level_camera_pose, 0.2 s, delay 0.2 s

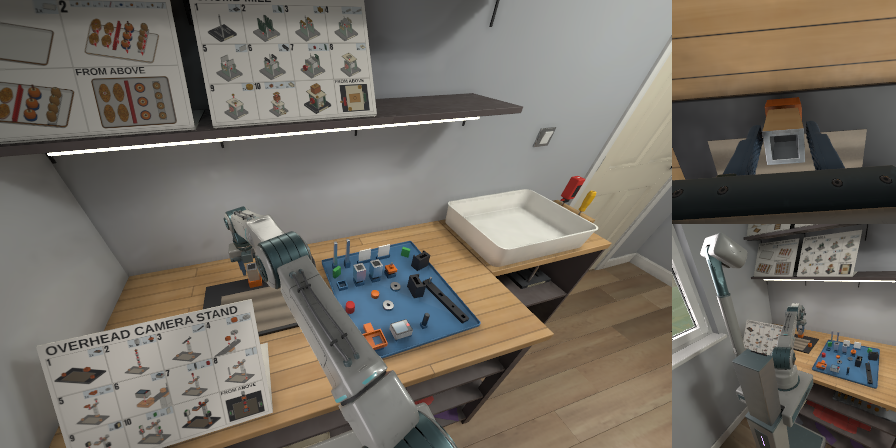R -302 694 667, 0 100 0, 96 0 28, 47. Base. Camera 775, 0 59 81, 100 0 0
R424673417500600500596500528047 B500500500

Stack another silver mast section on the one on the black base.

R427662417500600500596499528047
